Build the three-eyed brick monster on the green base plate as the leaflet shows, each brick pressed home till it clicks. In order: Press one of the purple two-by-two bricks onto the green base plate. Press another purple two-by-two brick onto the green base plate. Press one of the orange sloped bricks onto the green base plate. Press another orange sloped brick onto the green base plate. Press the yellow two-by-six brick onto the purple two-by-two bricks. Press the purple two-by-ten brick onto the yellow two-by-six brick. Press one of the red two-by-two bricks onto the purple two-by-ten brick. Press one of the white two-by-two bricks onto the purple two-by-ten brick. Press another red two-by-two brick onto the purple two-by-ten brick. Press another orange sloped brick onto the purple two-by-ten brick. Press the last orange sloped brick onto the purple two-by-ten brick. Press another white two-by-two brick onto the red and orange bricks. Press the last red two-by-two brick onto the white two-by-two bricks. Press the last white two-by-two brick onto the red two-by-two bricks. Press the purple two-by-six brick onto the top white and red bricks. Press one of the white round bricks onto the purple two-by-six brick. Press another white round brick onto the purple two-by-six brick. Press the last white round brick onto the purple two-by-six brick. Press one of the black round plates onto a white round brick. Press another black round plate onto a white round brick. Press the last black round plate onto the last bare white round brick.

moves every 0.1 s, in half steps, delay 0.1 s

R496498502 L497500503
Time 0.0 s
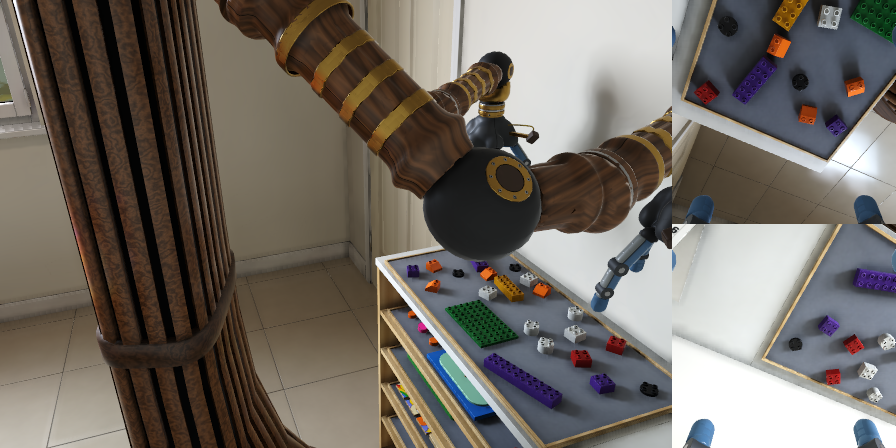C524 R618615427500600500499500600195t500390679i609500679m500609679r391500679e528550375 L584624572500600500501500400195t500610679i610500679m500390679r390500679e515559494

R498494501 L494500516500496500500
R499486503 L490498535500492500500
R497482503 L484498562500486500500
R497480503 L475500586500482500500
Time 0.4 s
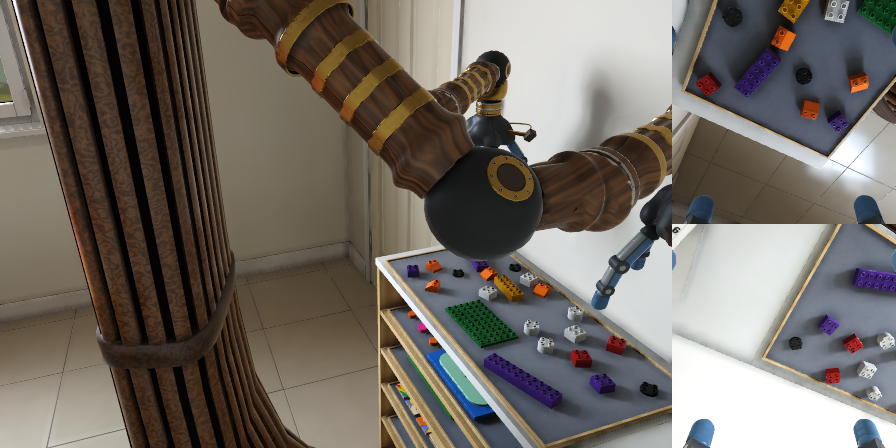C524 R618614427500600500499500600195t500390679i609500679m500609679r391500679e528550374 L583624577500600500505500400195t500610679i610500679m500390679r390500679e517559495

R487480495500506500500 L467502598499478498500
R468480483500514500500 L465500597499478498500
R447484469500522500500 L459498595500478500500
R428486456500532500500 L454498593502478499500
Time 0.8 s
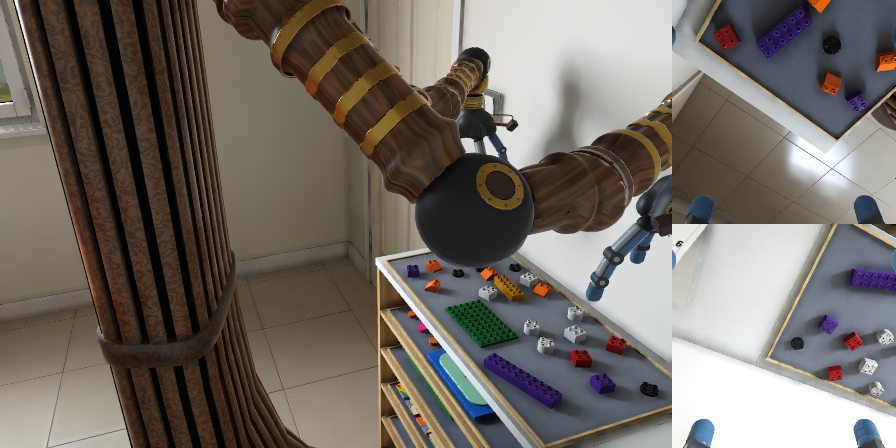C524 R612609423500600500509500600195t500390679i609500679m500609679r391500679e522553371 L575624601500600499523499403195t500610679i610500679m500390679r390500679e526560509

R418486449500538500500e434520460 L451498590502478499500e531496554
R415486448499538503500e441490437 L447498587502478499500
R417488447499538503500e448468423 L446500586502476499500
R417488447499538503500e446458419 L444502585500476500500
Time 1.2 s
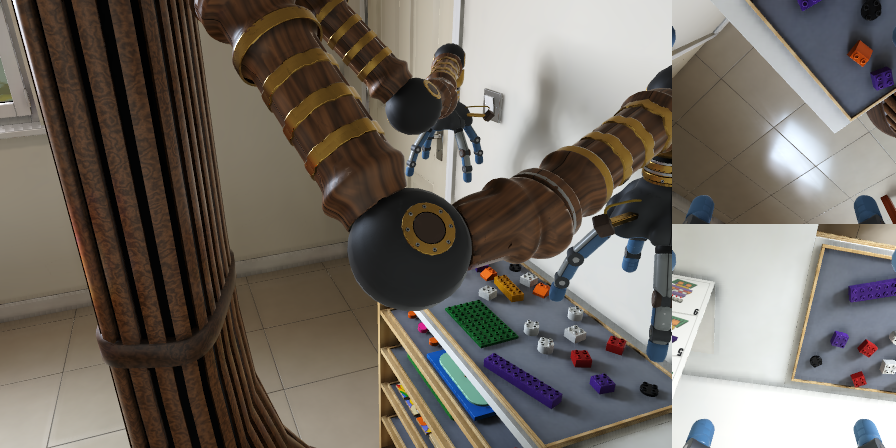C524 R597607413502600500534500594195t500390679i609500679m500609679r391500679e509555362 L565624618500600500538500408195t500610679i610500679m500390679r390500679e530560519

R415486448502538504500e444450420 L438500583500478500500
R415486448502538504500e436464435 L432498579503478501500
R418488449502538504500e435474448 L429500576503478501500
R424488453500534504500e438474455 L427500572502478499500
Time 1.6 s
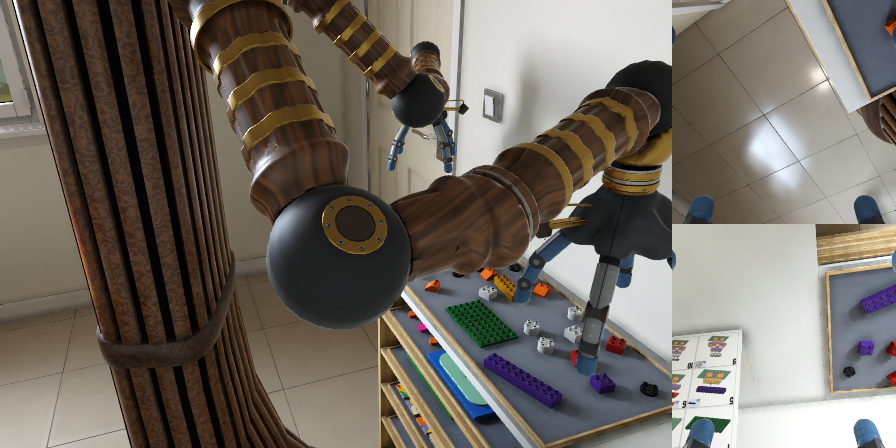C524 R579604402502600500560499580195t500390679i609500679m500609679r391500679e494548345 L552624635500600499554500416195t500610679i610500679m500390679r390500679e534560532

R437492462500528504500e448484473 L426500570502478499500
R455500474501520502500 L423500568500478500500
R476502485501512502500 L419500563501478502500
R489500496 L415500560503478501500
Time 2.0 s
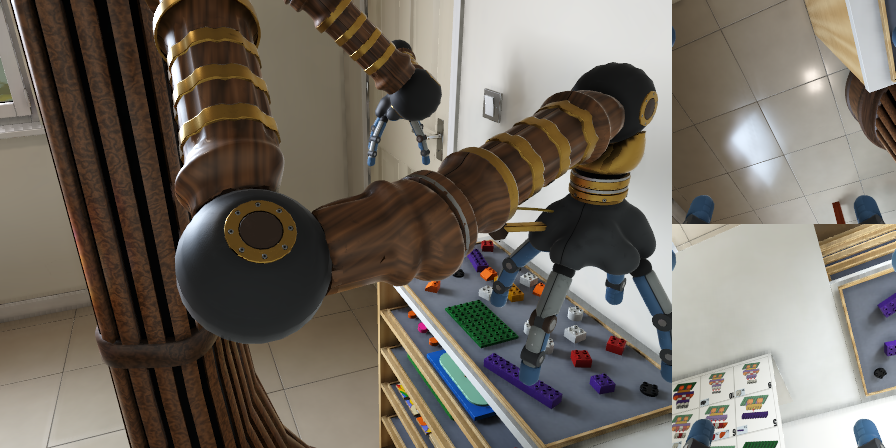C524 R567603394502600500575499567195t500390679i609500679m500609679r391500679e479545338 L535624650500600499567499426195t500610679i610500679m500390679r390500679e535560546

R496500500499500503500 L414502556502478499500
L412502553500478500500
L408500548501478502500
L406498544503478501500
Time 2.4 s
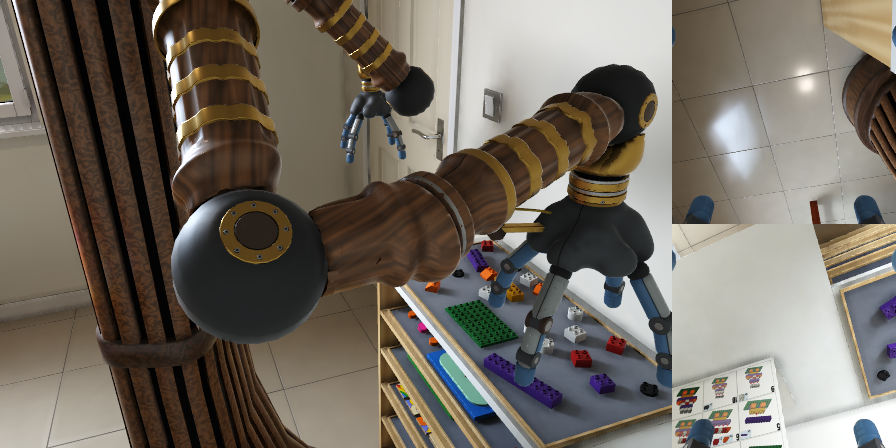C524 R566603394500600500575500566195t500390679i609500679m500609679r391500679e478545338 L516624663500600499579499439195t500610679i610500679m500390679r390500679e534561560

R497498499 L417498535502480499500
L436500524500484500500e496496535
L462500513501492502500
hold
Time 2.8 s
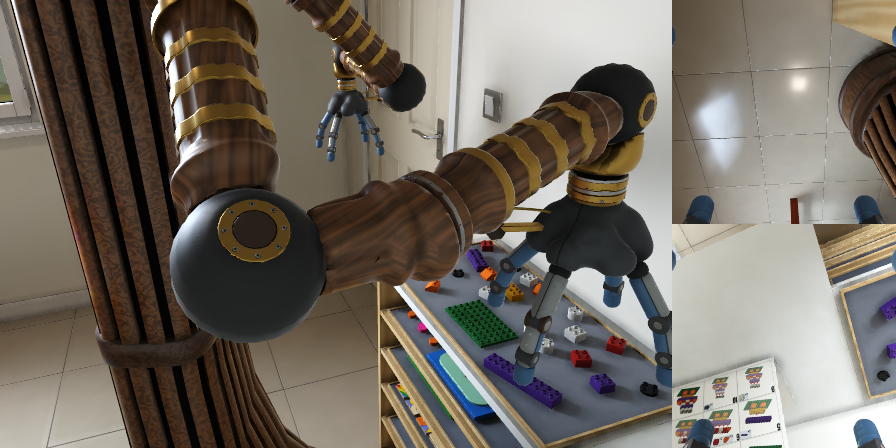C524 R566603394500600500575500566195t500390679i609500679m500609679r391500679e479545338 L500624669500600499587499450195t500610679i610500679m500390679r390500679e531561571

L496498500
hold
hold
hold
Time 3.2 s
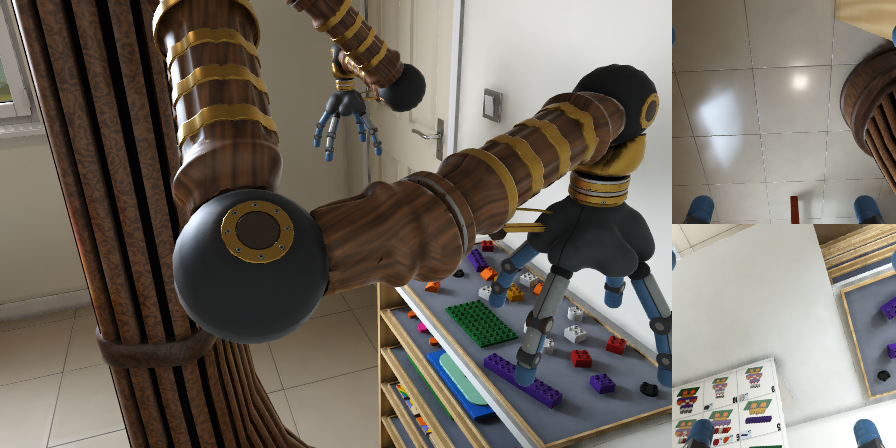C524 R566603394500600500575500566195t500390679i609500679m500609679r391500679e479545338 L499624670500600500587500450195t500610679i610500679m500390679r390500679e531561572

hold
R496496500
hold
R496498500
L496498500
hold
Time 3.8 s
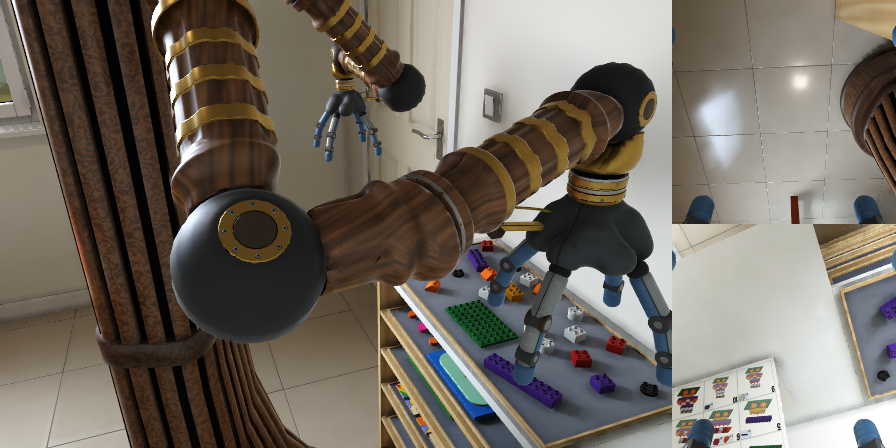C524 R566603394500600500575500566195t500390679i609500679m500609679r391500679e478545338 L499624670500600500587500450195t500610679i610500679m500390679r390500679e531561571

Ri501500500r499500500
Ri507500497r493500497 L498500501
Ri517500492r483500492
Ri526500486r474500486
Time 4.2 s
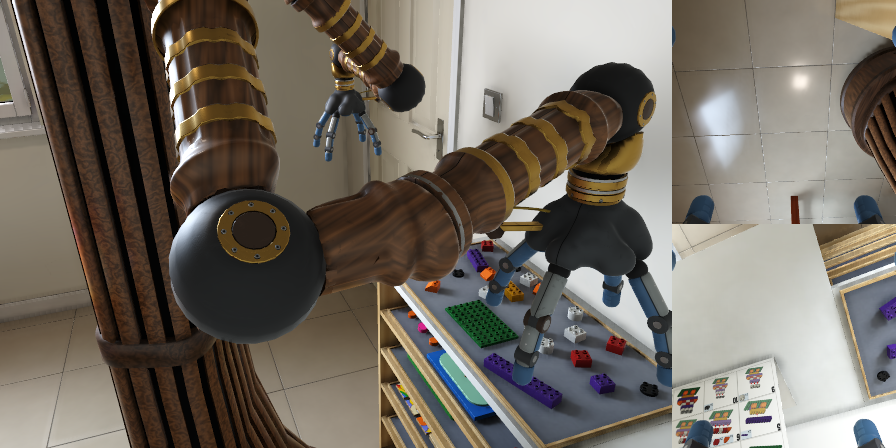C524 R566603394500600500575500566195t500390679i616500676m500609679r384500676e478545338 L499624670500600500587500450195t500610679i610500679m500390679r390500679e531561572

Ri529500482r471500482
hold
Ri511500491r489500491
Ri505500496r495500496
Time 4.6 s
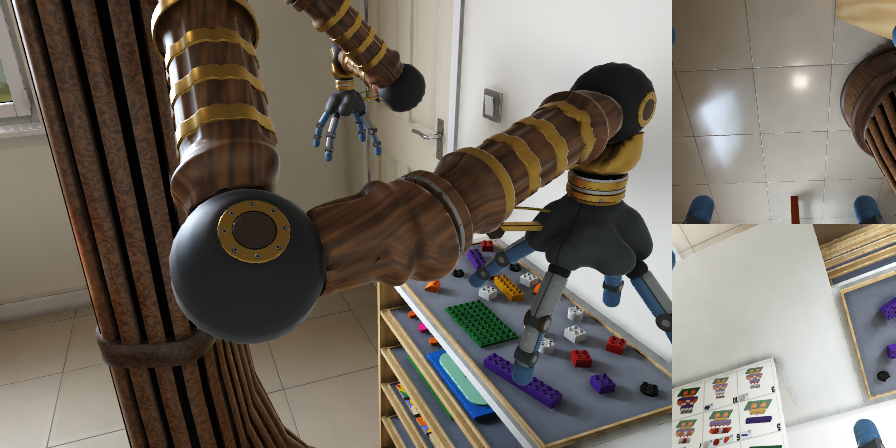C524 R566603394500600500575500566195t500390679i644500659m500609679r356500659e478545338 L499624670500600500587500450195t500610679i610500679m500390679r390500679e531561572

hold
Rt500499498m500498499
Rt500517505m500483505
Rt500527508m500483505
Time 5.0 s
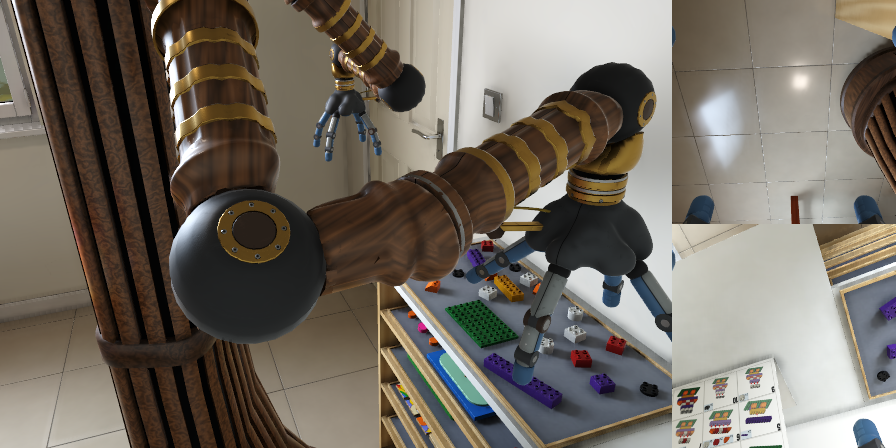C524 R566603394500600500575500566193t500393679i647500657m500605679r353500657e478545338 L499624670500600500587500450195t500610679i610500679m500390679r390500679e531561572

Rt500527507m500482504
Rt500528504m500482503
Rt500528502m500482502
Rt500528500m500482501
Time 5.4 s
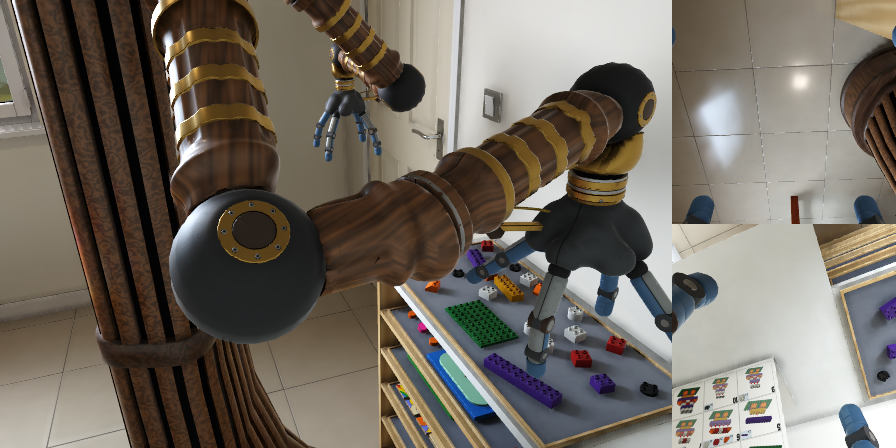C524 R566603394500600500575500566140t500426687i646500657m500585684r354500657e478545338 L499624670500600500587500450195t500610679i610500679m500390679r390500679e531561572

Rt500527498m500482501
Rt500520496m500482499
Rt500516495m500483499
Rt500511494m500483498
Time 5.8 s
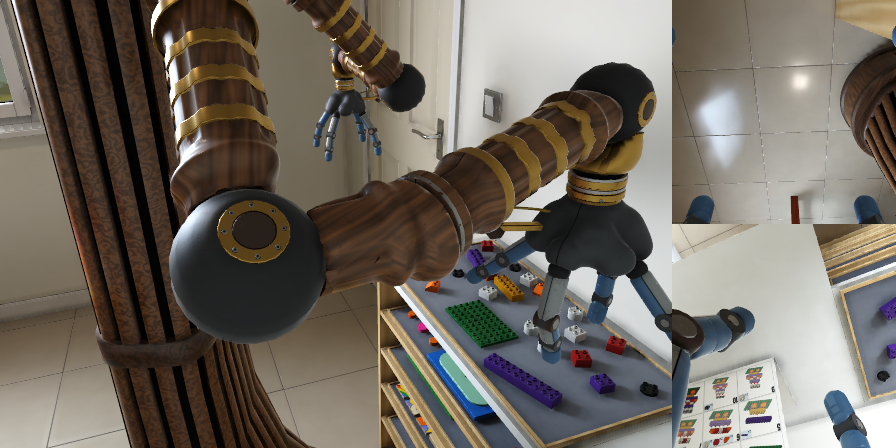C524 R566603394500600500575500566086t500457685i646500657m500563685r354500657e478545338 L499624670500600500587500450195t500610679i610500679m500390679r390500679e531561572

Rt500508495m500483497
Rm500483496
Rm500484496 B500501501
Rm500487497 B502504510
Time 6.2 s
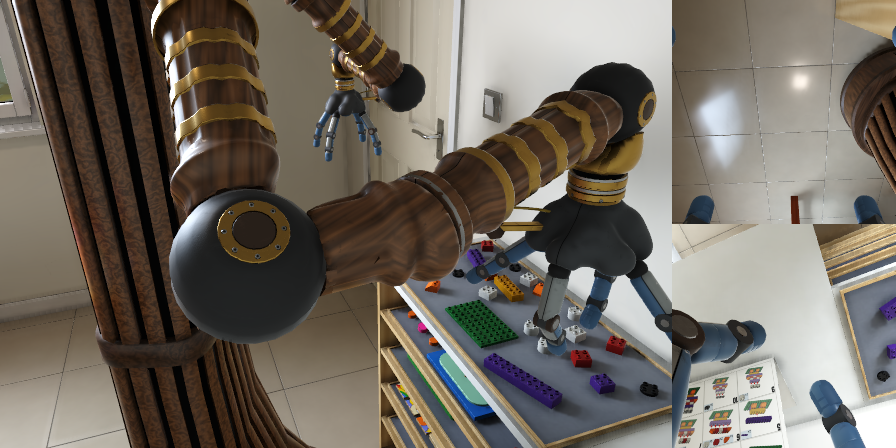C524 R566603394500600500575500566056t500467679i646500657m500543681r354500657e478545338 L499624670500600500587500450195t500610679i610500679m500390679r390500679e531561572

Rm500491498 B505510525
B508516540
B510521552
B512526562
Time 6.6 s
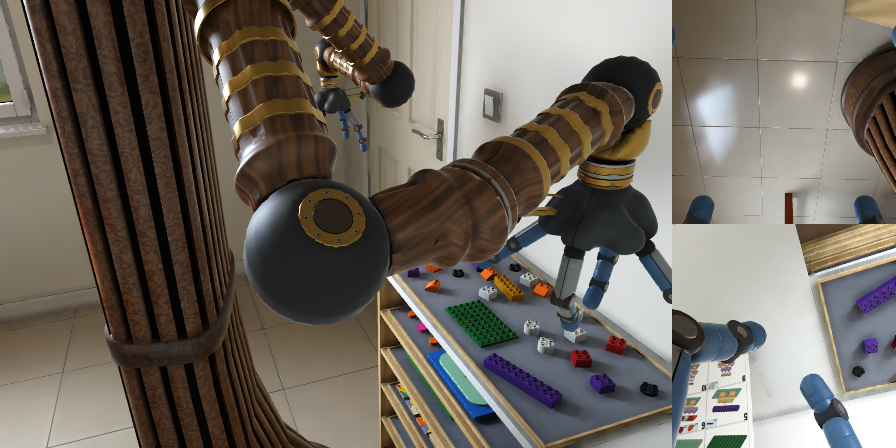C524 R576603410500600501569499573046t500468679i646500657m500533679r354500657e491545346 L484624679499600500591501458195t500610679i610500679m500390679r390500679e526561582

B513528567
B513528568
B512526564
B510523556
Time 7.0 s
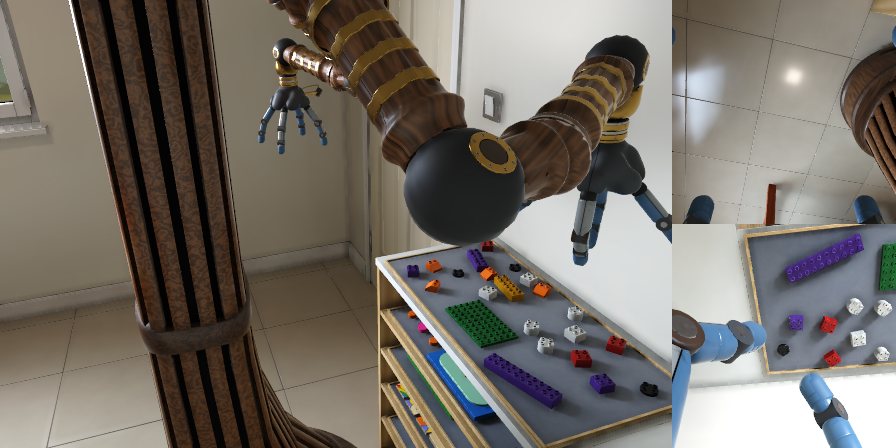C524 R595603459500600500551500586045t500468679i646500657m500532679r354500657e529545378 L445625700500600499598500480195t500610679i610500679m500390679r390500679e506561616

B508518545
B505512531
B503505515
hold
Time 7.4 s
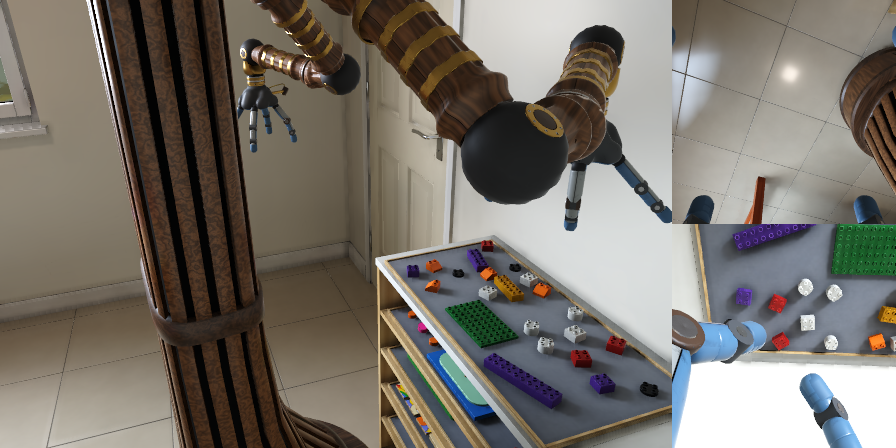C524 R599603480500600499542501591045t500468679i646500657m500532679r354500657e542545393 L426625705500600499599500490195t500610679i610500679m500390679r390500679e495561628

hold
hold
hold
hold
